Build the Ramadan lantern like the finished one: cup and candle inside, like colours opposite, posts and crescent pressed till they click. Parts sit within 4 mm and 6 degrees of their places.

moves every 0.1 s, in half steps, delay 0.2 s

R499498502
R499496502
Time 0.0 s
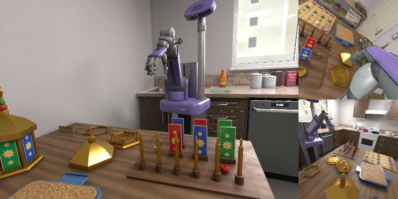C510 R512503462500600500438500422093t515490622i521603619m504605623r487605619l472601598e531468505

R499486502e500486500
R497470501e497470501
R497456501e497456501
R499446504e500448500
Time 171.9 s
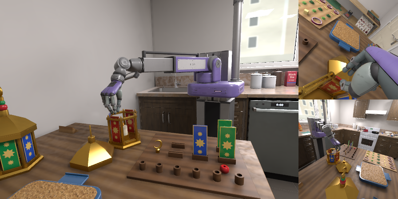C510 R460540428502600497458498409016t515532622i523562623m506564622r492531576l482531568e487492471

R605488452
R605492452502496501500l500501501
R607496452502496501500
R607498452500494500500
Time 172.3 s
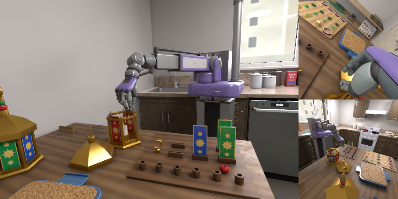C510 R480537419502600497460498408015t515532622i523562623m506563622r491531578l482531570e503489465

R607500452500494500500
R607500452500494500500
R607502452
R607504452500496500500
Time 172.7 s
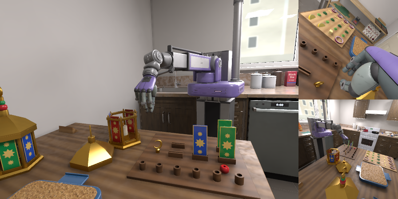C510 R501537410501600499464499407016t515532622i523562623m506563622r491531578l481532570e521489458

R605506452502496501500
R607508452502494501500
R605512454500494500500
R600514456500494500500
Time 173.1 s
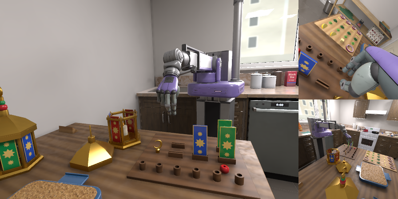C510 R522538400500600500466500406016t515532622i523562623m506563622r491531578l481532570e538489450

R579514465
R556516476
R529512490
R510504497
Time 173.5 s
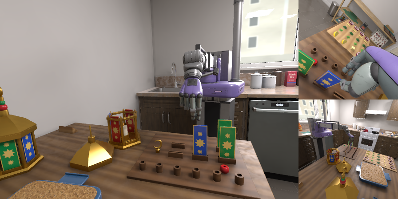C510 R540541391500600500469500405016t515532622i523563623m506563622r491531578l481532570e554491443

hold
hold
hold
hold
R497498503
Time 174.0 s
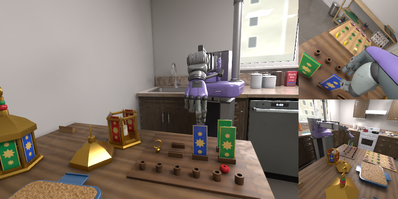C510 R542543390500600500469500405016t515532622i523563623m506563622r491531578l481532570e557493441

hold
hold
R499498504
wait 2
R499516504
R499532504
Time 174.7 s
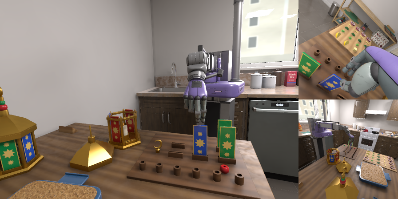C510 R542543390500600500469500405016t515532622i523563623m506563622r491531578l481532570e557493441

R499538504
R500530504t500502499
Rt500506500i500497500m500496501
R499504502
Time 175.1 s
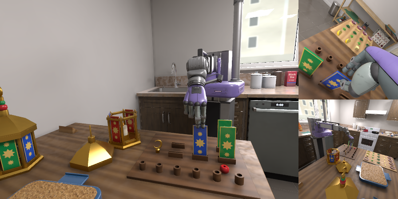C510 R542549391500600500469500405015t515532622i523563623m506563622r491531578l481532570e556497442

Rm500495500
Rt500505500i500497500m500494500
Rt500505500i500496499m500494500
Rt500505500i500496499m500495500
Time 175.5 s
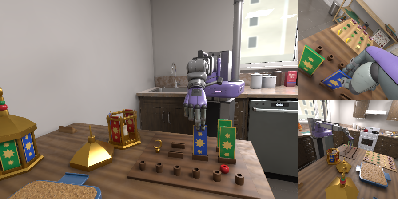C510 R542550391500600500469500405006t515538622i523560622m506559623r491531578l481532570e557499442

Rt500500499i500496499m500500499
Rt500503498i500501500m500497498
Rt503524488i498492497m499487493r500499498l501500499
Rt507542472i496481492m498477487r501499496l502499496
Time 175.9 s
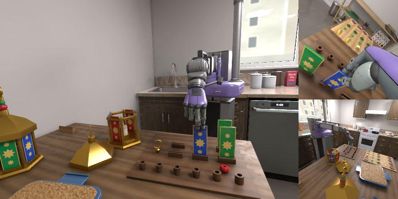C510 R542550391500600500469500405002t515539623i524556621m506556623r491531578l481532570e557499442

Rt510549458i495473487m496470480
Rr500499496l502499496
Rr500499496l501500496
Rr500499496l501500496
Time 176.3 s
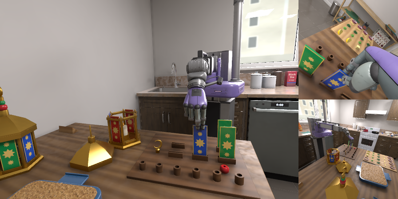C510 R542550391500600500469500405000t515543621i523555621m506554623r492530575l483531566e557499442

Rt510547459r500499496l501500496
Rr500499496l501500496
R499492504m497470479r500499496
R499486504r500499496l500500497
R499472502r500500496
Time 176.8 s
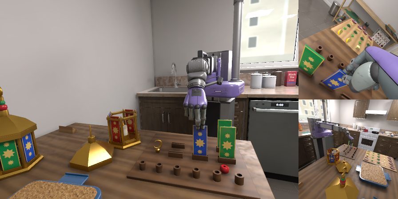C510 R542550391500600500470500405000t515543621i523555621m507555623r492529570l484531560e557499442

R499460504
R492446510500504500500
R479440522500510500500r500500497
R456436539500522500500
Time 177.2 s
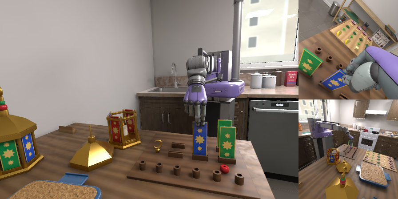C510 R542546391500600500470500405000t515543621i523555621m506554623r492528566l483531557e557495442

R436440557500534500500
R424444568500542500500
R418448572500544500500
R417452574500544500500
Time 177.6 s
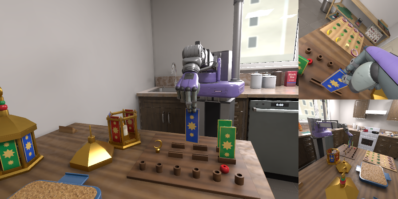C510 R535534397500600500457500410000t516543621i523556621m506554623r492528564l483531557e554486447

R415454575502546501500
R415458575502546501500t509547460i495473486m497471480
R415460575502546501500
R415460575499546502500
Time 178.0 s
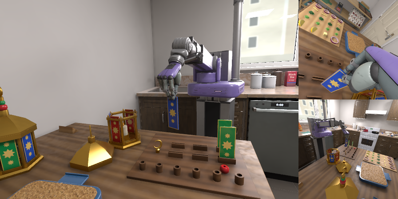C510 R518525411501600500433500426000t516543621i523556621m506554623r492528564l483531556e547478456

R412462576501546503500
R412466576502546501500
R412468576502546501500
R415470575500546500500
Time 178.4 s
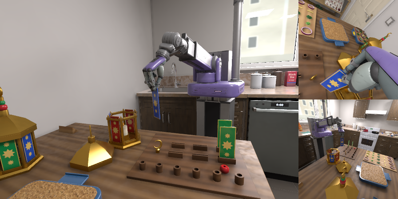C510 R502517425500600499413500450000t516543621i523555621m506554623r492528564l483531556e538472462

R418474572499544502500
R433484558501538503500
R450496543502528501500
R472500524502516501500
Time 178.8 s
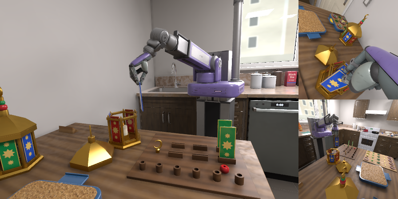C510 R485511439501600499402500479000t516543621i523555621m506554623r492528564l483531556e528467467

hold
R499500504
hold
hold
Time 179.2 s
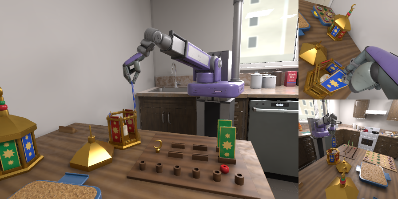C510 R478511445500600500400500492000t516543621i523555621m506554623r492528564l483531556e523467469

hold
hold
R502498501
hold
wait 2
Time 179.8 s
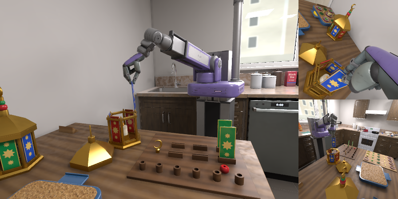C510 R478511445500600500400500492000t516543621i523555621m506554623r492528564l483531556e523467468

R501508503499496502500
R503518503499492504500t508547461m497471479
R505526504500490506500
R503522503500490506500
R504514501
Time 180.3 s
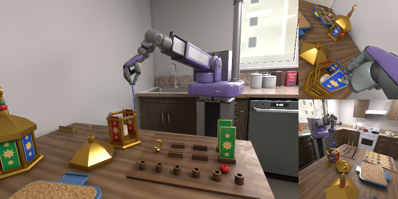C510 R479513445499600500401499489000t516542621i523555621m506554623r492528564l483531556e524469469

R501506503
hold
hold
hold
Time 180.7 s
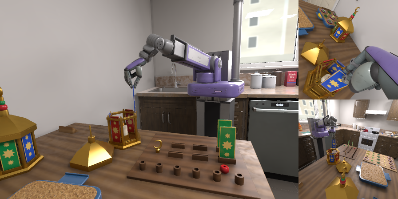C510 R479516445496600500401496485000t515542621i523555621m506554623r492528564l483531556e525472471

R500498500
R500500500
R500504500
R499506502
R501506503
R501506503
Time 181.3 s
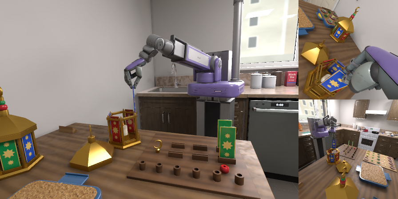C510 R479517445496600500401496485000t515542621i523555621m506554623r492528564l483531556e525473471

hold
hold
hold
R499518502
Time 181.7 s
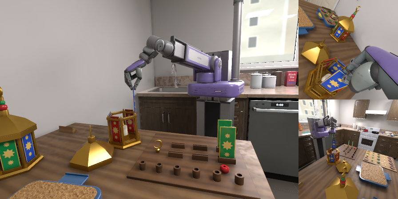C510 R479518445496600500401496485000t515542621i523555621m506554623r492528564l483531556e525474471

R499540502
R499564502
R501576503t508546462
R501584503
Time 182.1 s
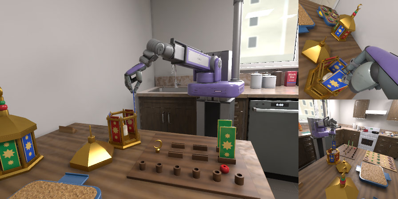C510 R479523445496600500401496485000t515542621i523555621m506554623r492528564l483531556e525477471

R501580503
R499566502
R499548502
R499526502
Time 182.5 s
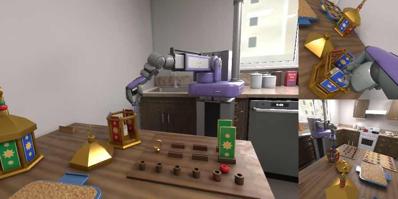C510 R479540445496600500401496485000t515542621i523555621m506554623r492528564l483531556e525490471

R501508503
hold
hold
hold
R501498503497500501500
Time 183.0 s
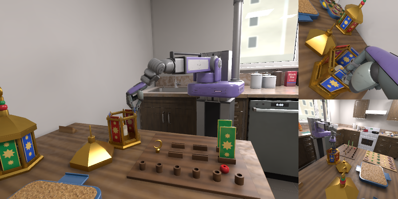C510 R479544445496600500401496485000t515542621i523555621m506554623r492528564l483531556e525495471

R500500504
R500508504
R499514502
hold
hold
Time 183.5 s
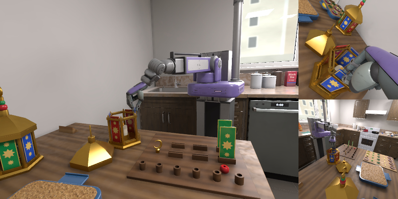C510 R479545445495600499401495485000t515542621i523555621m506554623r492528564l483531556e526496472

R501498503
hold
hold
Rt502527485i497486494m499484491r500500499
Rt501500500i500501500m500501500r500499500
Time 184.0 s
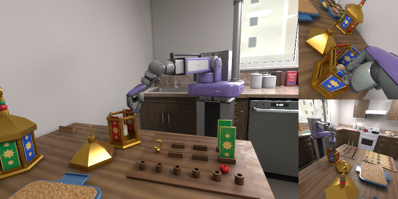C510 R479547445495600499401495485000t515542621i523555621m506554623r492528564l483531556e526497472

Rt500499500r499500500
Rr500500499
Rt500500499i500500501m500500499r500500499
Rt500500499m500501499
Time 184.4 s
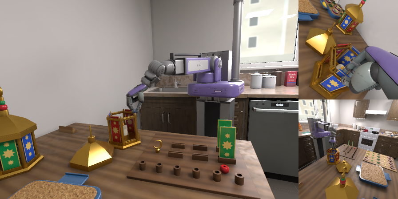C510 R479547445495600499401495485002t515540622i523557622m506556624r492528565l483531557e526497472

Rt500496499i500504501m500505499r500501500l500500501
Rt500491500i500508501m500508500r500500503l500500506
Rt500492500i500508501m500506500r499502507l500499507
Rt500496500i500504500l499501509
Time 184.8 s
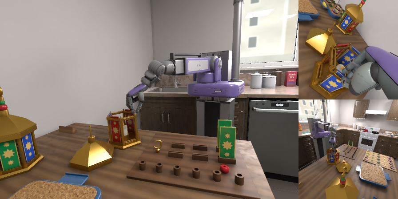C510 R479547445495600499401495485007t515537621i523560622m506559623r492528565l483531557e526497472

Rr499501504l500501505
Ri500498500r500501503
R499490502r500501503l500501502
R500472500m500499500r500501503l500501502
